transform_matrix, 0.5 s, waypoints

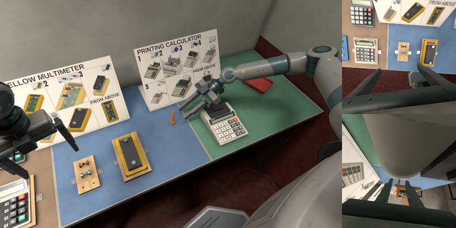R 597 -133 47, 16 80 -57, -98 19 0, 44. L 573 387 254, 0 0 -100, 0 -100 0, 128. Base. Camera 181 261 792, 48 -37 -80, -60 -80 1
right matrix: -0.115 -0.981 0.157 0.597 -0.560 0.195 0.805 -0.133 -0.820 0.004 -0.572 0.047; gripper: 0.044
left matrix: 1.000 0.000 -0.002 0.573 0.000 -1.000 -0.002 0.387 -0.002 0.002 -1.000 0.254; gripper: 0.128
base: 0.000 0.000 0.000

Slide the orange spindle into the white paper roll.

right matrix: -0.102 -0.982 0.156 0.604 -0.566 0.186 0.803 -0.086 -0.818 -0.006 -0.575 0.022
left matrix: 1.000 0.000 -0.001 0.573 0.000 -1.000 -0.001 0.387 -0.001 0.001 -1.000 0.254
